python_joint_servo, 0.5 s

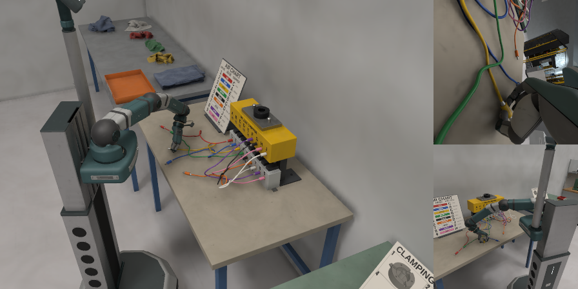R joints -66 88 41 95 140, 257 461 819, -44 -5 -90, 11 -99 0, 2, tips 18 34 105, 18 58 107, 7 44 70. Torso joints 749. Base. Camera 516 -1315 2060, 0 83 -56, 100 0 -1
arm.servo_j([-1.147, 1.533, 0.724, 1.660, 2.452])
arm.gripper.move(0.002)
arm.move_thumb(0.018, 0.034, 0.105)
arm.move_index(0.018, 0.058, 0.107)
arm.move_middle(0.007, 0.044, 0.070)
torso.move(0.749)
base.move(0.000, 0.000, 0.000)

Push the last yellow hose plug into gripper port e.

arm.servo_j([-1.147, 1.391, 0.863, 1.663, 2.452])
arm.gripper.move(0.000)
arm.move_thumb(0.019, 0.042, 0.102)
arm.move_index(0.021, 0.050, 0.103)
arm.move_middle(0.007, 0.044, 0.064)
